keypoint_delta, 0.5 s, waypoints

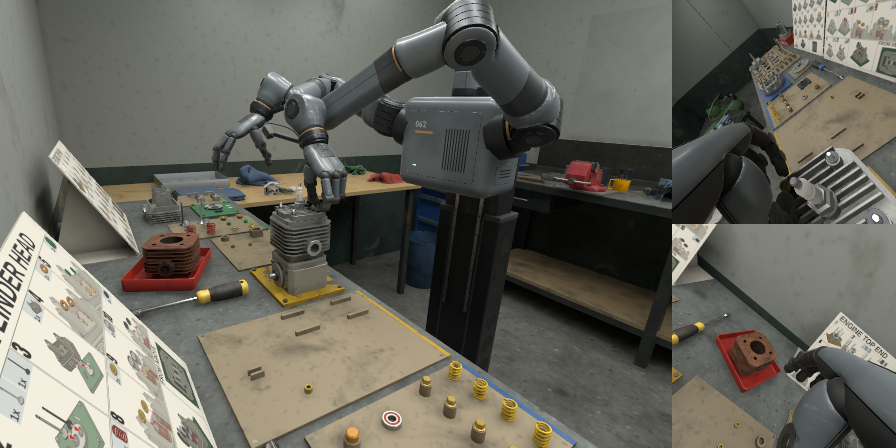R -239 148 991, 2 100 1, -83 3 -56, 96, tips 17 -21 118, 30 113 120, 6 114 121, -19 114 117. L -25 200 753, 0 100 1, -57 -1 82, 8, tips 17 -29 107, 25 -63 109, 6 -44 72, -13 -40 64. Base. Camera 379, 1 29 96, 100 -4 0

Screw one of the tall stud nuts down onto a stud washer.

R501499500t500500500i500500500m500500500r500500500 L501499500504500494495500506t500495500i500505500m500501502r500500502 B500500500
